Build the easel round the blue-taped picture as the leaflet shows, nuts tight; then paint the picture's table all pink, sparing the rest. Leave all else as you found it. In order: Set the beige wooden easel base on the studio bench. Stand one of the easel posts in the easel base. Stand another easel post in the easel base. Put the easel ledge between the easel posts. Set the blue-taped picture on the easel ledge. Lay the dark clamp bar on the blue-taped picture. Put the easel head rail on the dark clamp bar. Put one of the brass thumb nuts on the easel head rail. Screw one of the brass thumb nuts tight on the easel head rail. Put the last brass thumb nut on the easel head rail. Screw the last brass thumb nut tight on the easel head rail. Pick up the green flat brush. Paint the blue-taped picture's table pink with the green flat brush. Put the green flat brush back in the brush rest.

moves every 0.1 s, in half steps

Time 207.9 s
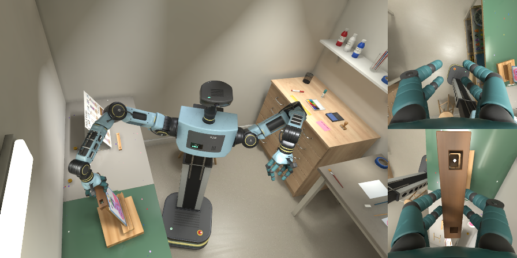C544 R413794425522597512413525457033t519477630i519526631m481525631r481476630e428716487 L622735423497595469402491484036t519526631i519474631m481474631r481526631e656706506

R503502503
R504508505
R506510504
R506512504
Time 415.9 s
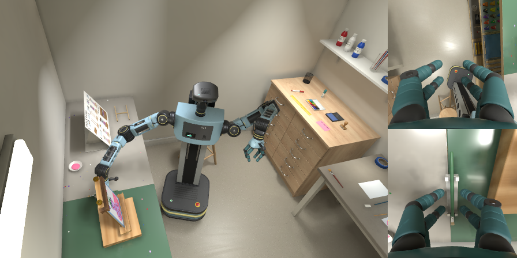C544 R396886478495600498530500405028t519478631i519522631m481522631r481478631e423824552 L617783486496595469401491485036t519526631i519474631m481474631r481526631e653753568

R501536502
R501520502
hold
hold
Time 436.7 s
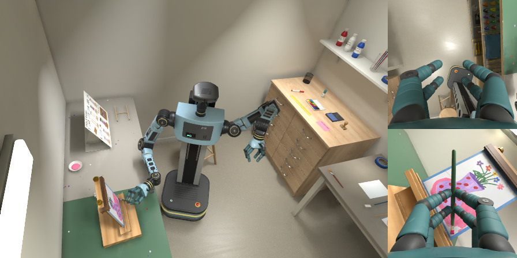C544 R445851443440493421461415537001t519493631i519510631m481510630r481492630e453856559 L618783486496595469401491485036t519526631i519474631m481474631r481526631e653753568

R501504502
R501500491
R506500481
R513498470
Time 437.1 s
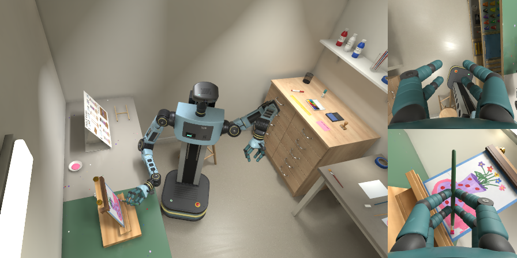C544 R446851441439493421461415537001t519493631i519510631m481510630r481492630e453856558 L617783486496595469401491485036t519526631i519474631m481474631r481526631e653753568

R517500463
R518498458
R517498456
R517498456
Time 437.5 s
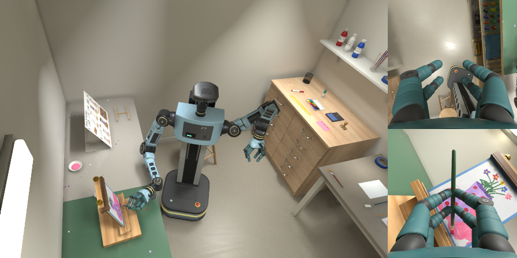C544 R449851433439493421462415537001t519493631i519510631m481510630r481492630e458856551 L618783486496595469401491485036t519526631i519474631m481474631r481526631e653753568

R518498458
R514498466
R511498475
R505496484
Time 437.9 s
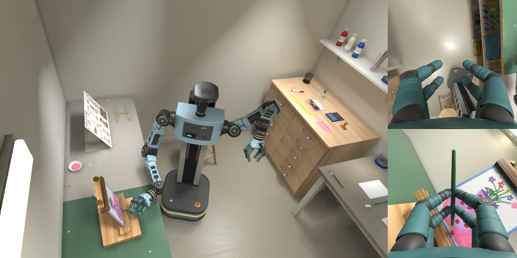C544 R451851427439493421462415537001t519493631i519510631m481510630r481492630e461855544 L618783486496595469401491485036t519526631i519474631m481474631r481526631e653753568

R503494489
R500492494
R499496498
R500502500
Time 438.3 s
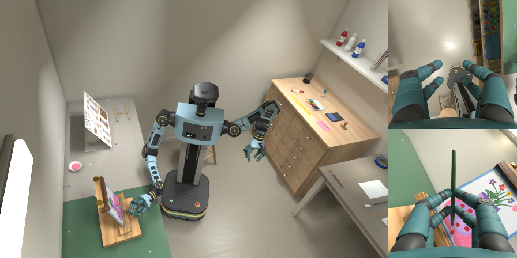C544 R452850426439493421461415537001t519493631i519510631m481510630r481492630e462855542 L618783486496595469401491485036t519526631i519474631m481474631r481526631e653753568

R503504497
R508504485
R512502473
R515500463
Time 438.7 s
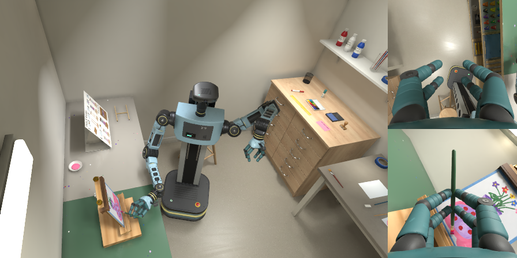C544 R453851422439493421462415537001t519493631i519510631m481510630r481492630e464854540 L618783486496595469401491485036t519526631i519474631m481474631r481526631e653753568

R515498463
R510498474
hold
hold
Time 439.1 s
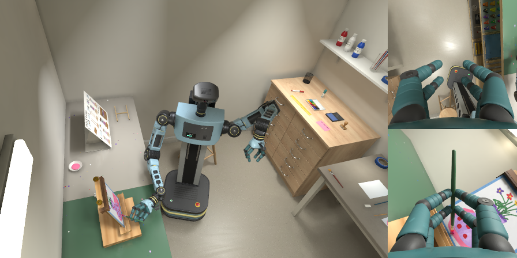C544 R455851417439493421462415537001t519493631i519510631m481510630r481492630e467852535 L618783486496595469401491485036t519526631i519474631m481474631r481526631e653753568

hold
hold
hold
R496500501
hold
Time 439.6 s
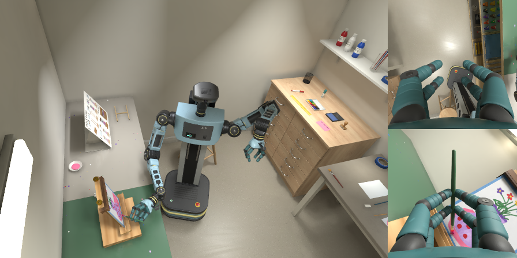C544 R455851417440493421461415537001t519493631i519510631m481510630r481492630e467852535 L618783486496595469401491485036t519526631i519474631m481474631r481526631e653753568

hold
hold
R496500501
R494500502
hold
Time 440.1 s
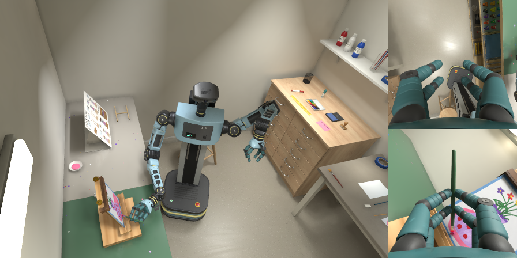C544 R455851417440493421461415537001t519493631i519510631m481510630r481492630e467852535 L618783486496595469401491485036t519526631i519474631m481474631r481526631e653753568

hold
hold
hold
R492500515
R488500527
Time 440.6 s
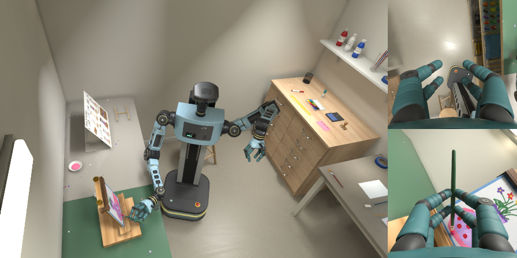C544 R454851418439493421461415536001t519493631i519510631m481509630r481492630e466853535 L618783486496595469401491485036t519526631i519474631m481474631r481526631e653753568

R483498537498500501500
R483498537
R487498530
R490498520e483500514
